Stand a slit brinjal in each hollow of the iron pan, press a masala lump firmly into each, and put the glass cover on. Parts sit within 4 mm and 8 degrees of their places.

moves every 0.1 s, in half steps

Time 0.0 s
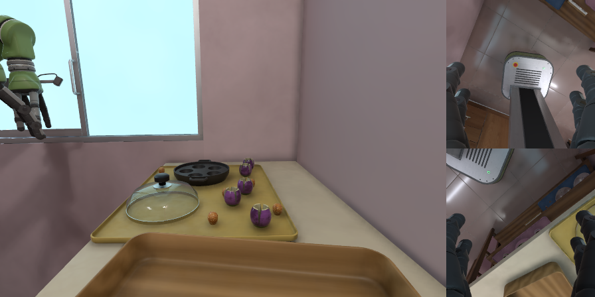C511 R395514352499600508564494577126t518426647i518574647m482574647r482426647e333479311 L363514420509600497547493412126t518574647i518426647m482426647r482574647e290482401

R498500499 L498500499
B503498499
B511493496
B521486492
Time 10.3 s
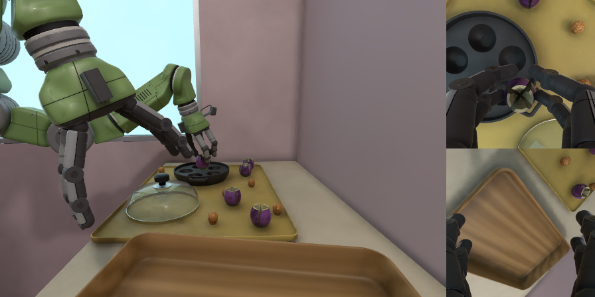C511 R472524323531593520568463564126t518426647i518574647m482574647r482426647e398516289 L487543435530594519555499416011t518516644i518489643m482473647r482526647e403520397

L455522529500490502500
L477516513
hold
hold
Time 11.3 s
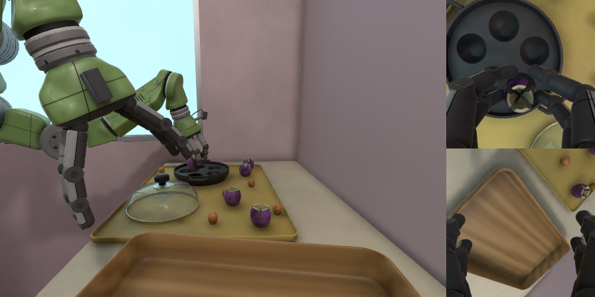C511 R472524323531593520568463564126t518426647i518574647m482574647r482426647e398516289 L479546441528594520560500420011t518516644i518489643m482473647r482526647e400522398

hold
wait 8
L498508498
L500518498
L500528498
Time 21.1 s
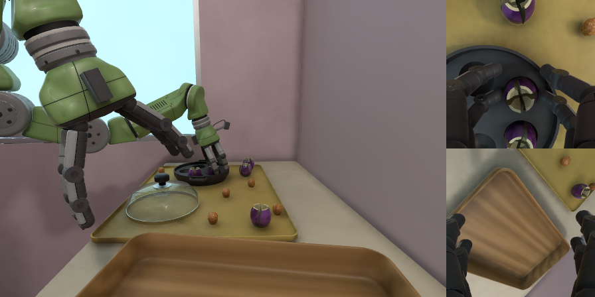C511 R472524323531593520568463564126t518426647i518574647m482574647r482426647e398516289 L496555444532594509528500404044t518530647i518470647m482469646r482531646e411519404

L498478498
L499458494
L509446469500502498500
L517450438500506500500t500503500i500497500m500498500r500502500
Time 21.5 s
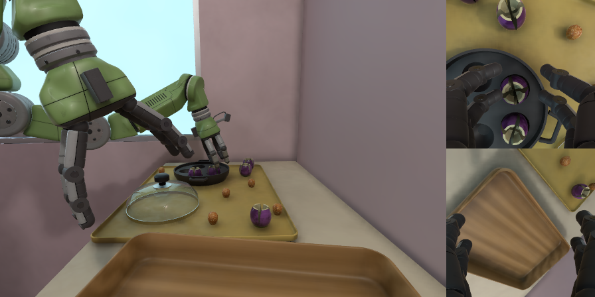C511 R472524324531593520568463564126t518426647i518574647m482574647r482426647e398516289 L497547440533594509527500404045t518530647i518470647m482469646r482531646e412517404

L527462414500508500500
L534480399500508500500t500502500
L535492395500508500500
L535496395500508500500
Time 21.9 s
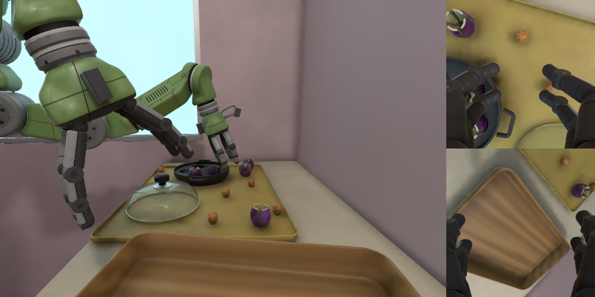C511 R472524323531593520568463564126t518426647i518574647m482574647r482426647e398516289 L503543422533594508522500402050t518533647i518467647m482467646r482533646e415515397

L533500395500510498500
L533504395500510498500
L535504395498508498500
L535504395498508500500
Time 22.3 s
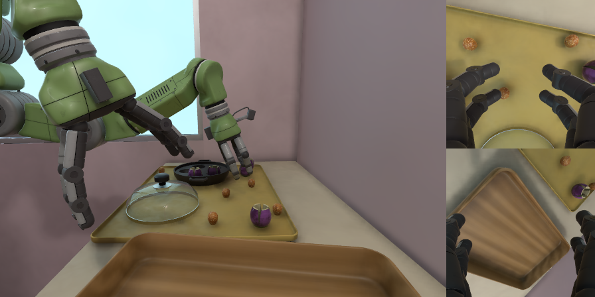C511 R472524323532593520568463564126t518426647i518574647m482574647r482426647e398516289 L512544397534594506515500401050t518533647i518467647m482467646r482533646e419514388

L533506395498510500500
L533506397500510498500
L532504399500508498500
L531502406498508498500
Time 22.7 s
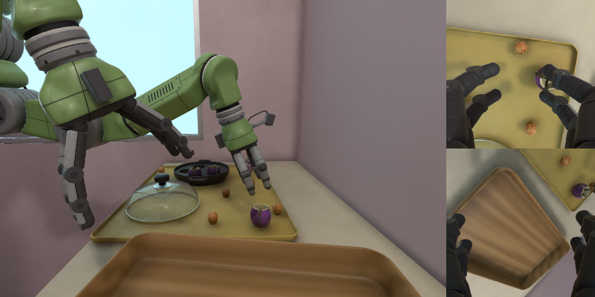C511 R472524323531593520568463563126t518426647i518574647m482574647r482426647e398516289 L520546375534594504509501400050t518533647i518467647m482467646r482533646e425512380

L524500427498508500500
L515500450
L506498475
hold
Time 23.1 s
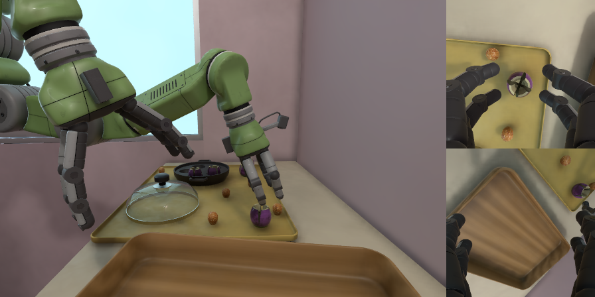C511 R472524323531593520568463563126t518426647i518574647m482574647r482426647e398516289 L523546366534594503506500400050t518533647i518467647m482467646r482533646e428510375

L498498502
hold
hold
hold
L502512502
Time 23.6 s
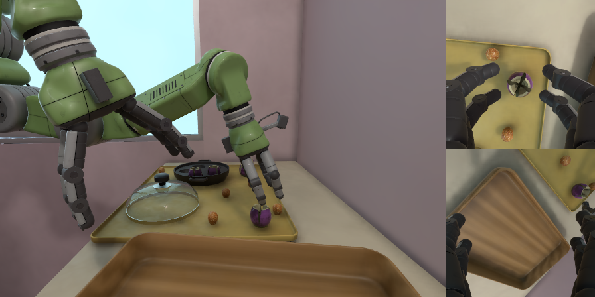C511 R472524323531593520568463563126t518426647i518574647m482574647r482426647e398516289 L523546366534594502506500400050t518533647i518467647m482467646r482533646e428510375

L503526503
L504536501
L504536501500500498500
L500532500
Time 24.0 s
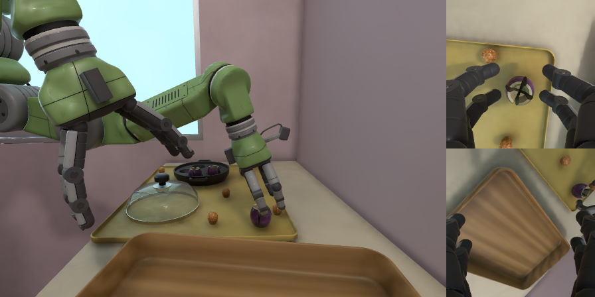C511 R472524323531593520568463563126t518426647i518574647m482574647r482426647e398516289 L524553366534594502506500400050t518533647i518467647m482467646r482533646e428512375

L498522502t500497500i500503500m500502500r500498500
L498512502t500492500i500509500m500508500r500492500
L500504502t500488500i500512500m500512500r500488500
Lt500488500i500512500m500511500r500488500
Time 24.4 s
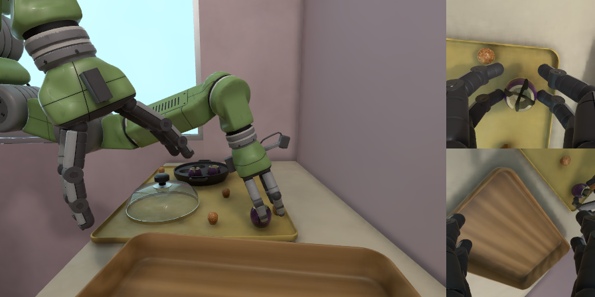C511 R472524323531593520568463563126t518426647i518574647m482574647r482426647e398516289 L524556366535594502506500400040t518528647i518472647m482471646r482529646e428513375

L498500500t500494500i500506500m500501500r500499500
Lt500500499i500503498m500506498r500494498
Lt500499498i500506497m500511496r500489496
Lt500496497i500508496m500514496r500486496
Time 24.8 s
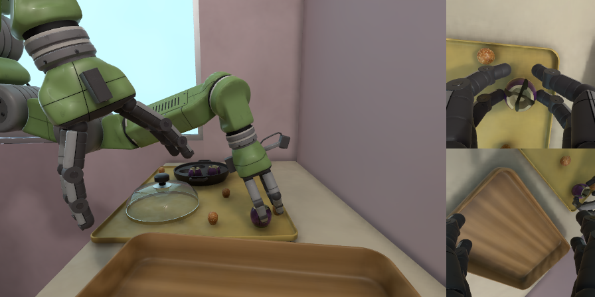C511 R472524323531593520568463563126t518426647i518574647m482574647r482426647e398516289 L524556366535594502506500400022t518520646i518482645m482473647r482527647e428513375

Lt500496498m500514496
hold
Li500501500
hold
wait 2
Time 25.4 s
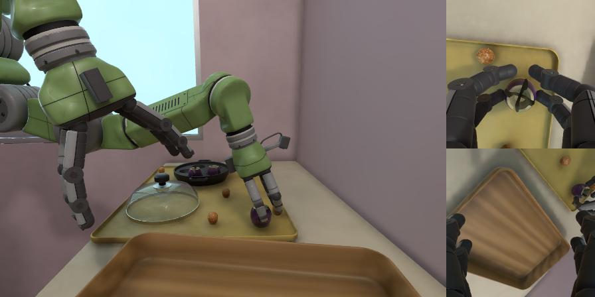C511 R472524323531593520568463563126t518426647i518574647m482574647r482426647e398516289 L524556366535594502506500400012t518516644i518488643m482474646r482527646e428513375

L496480501
L492460507
L482440527
L469434550500498500500
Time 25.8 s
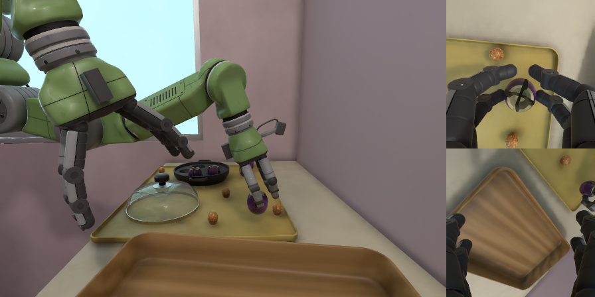C511 R472524323531593520568463563126t518426647i518574647m482574647r482426647e398516289 L522548370535594502506500400012t518516644i518488643m482474646r482527646e427512376

L454440570498496500500
L447454585500494500500
L443466592500492502500
L441472594500492502500
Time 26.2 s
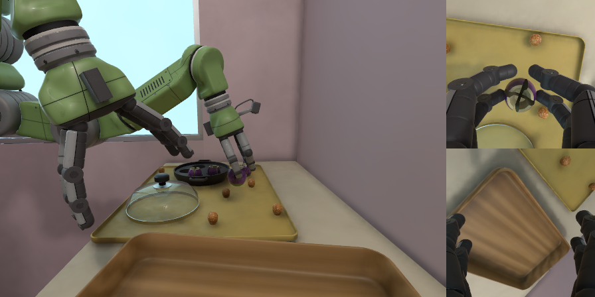C511 R472524323531593520568463563126t518426647i518574647m482574647r482426647e398516289 L512539385535593503510499401012t518516644i518488643m482474646r482527646e420513383

L441480594502494502500
L441486594502494502500
L441488594500494500500
L438492595500492500500
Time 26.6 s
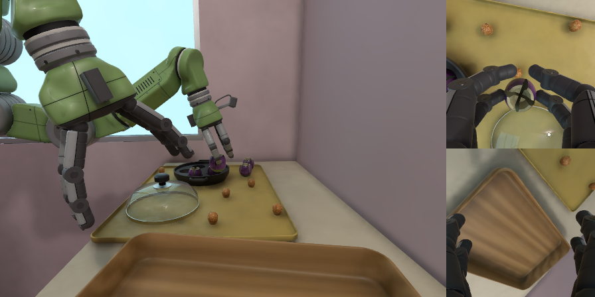C511 R472524323531593520568463563126t518426647i518574647m482574647r482426647e398516289 L500536405535594504514499401012t518516644i518488643m482474646r482527646e412514390

L438496595502492502500
L440500596502494502500
L441506594502494502500
L441510594502492500500
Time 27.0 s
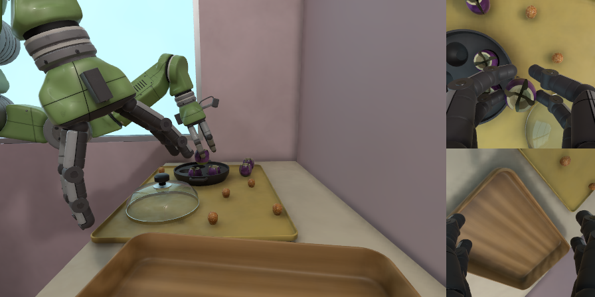C511 R472524323531593520568463564126t518426647i518574647m482574647r482426647e398516289 L488536425534594506519499402012t518516644i518488643m482474646r482527646e404516396

L441514592500492500500
L441520592500494500500
L444528586502494502500
L451534577502494502500
